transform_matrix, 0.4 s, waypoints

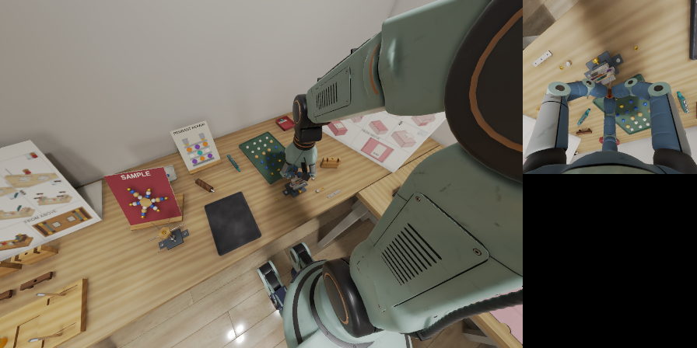R 291 -87 114, 0 0 -100, 86 52 -1, 7, tips 0 -12 131, 10 6 131, -9 5 131. Base. Head -28 55. Camera 44 176 605, 51 -27 -82, -47 -88 0
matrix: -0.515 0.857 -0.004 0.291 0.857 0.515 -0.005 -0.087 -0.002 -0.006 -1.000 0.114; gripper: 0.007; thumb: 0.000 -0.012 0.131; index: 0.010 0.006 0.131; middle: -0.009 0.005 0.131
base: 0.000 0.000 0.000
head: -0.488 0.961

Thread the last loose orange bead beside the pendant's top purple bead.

matrix: -0.516 0.857 -0.004 0.291 0.857 0.516 -0.005 -0.087 -0.002 -0.006 -1.000 0.108; gripper: 0.000; thumb: 0.000 -0.001 0.124; index: -0.004 -0.003 0.119; middle: 0.006 -0.004 0.119
